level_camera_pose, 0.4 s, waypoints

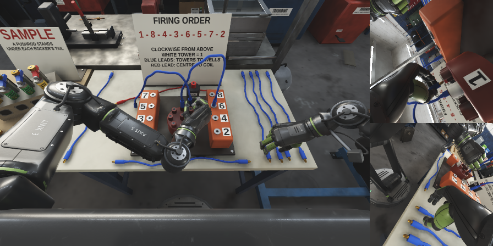R 318 518 217, 1 100 1, -100 1 0, 40, tips 15 19 124, 24 74 125, 6 74 125, -10 40 66, -21 39 59. L 23 410 348, -27 12 95, -96 0 -27, 8, tips 14 -32 124, 24 -56 126, 6 -55 125, -10 -41 57, -22 -41 51. Base. Head 0 57. Camera 1429, 0 84 54, 100 0 0
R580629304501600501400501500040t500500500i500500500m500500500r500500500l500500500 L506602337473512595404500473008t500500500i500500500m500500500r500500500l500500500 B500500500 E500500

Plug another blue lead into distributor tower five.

Ri500501500 L506594337473512596404500473000t507455474i494525487m498522486r500499499
